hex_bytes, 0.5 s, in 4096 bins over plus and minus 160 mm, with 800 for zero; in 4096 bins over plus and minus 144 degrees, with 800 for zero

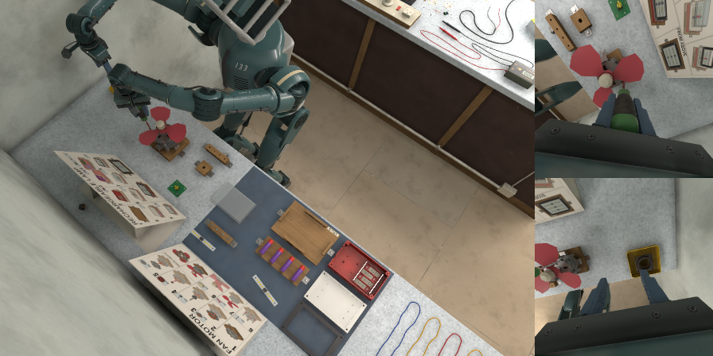R -603 1132 934, 0 100 -1, -76 1 65, 56. L -459 1173 766, 0 100 0, -99 0 -15, 29. Base. Camera 1422, 0 92 40, 100 0 0

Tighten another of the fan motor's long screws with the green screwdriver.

8008008008008008007DA7F580C814804800AD2FDB800800800
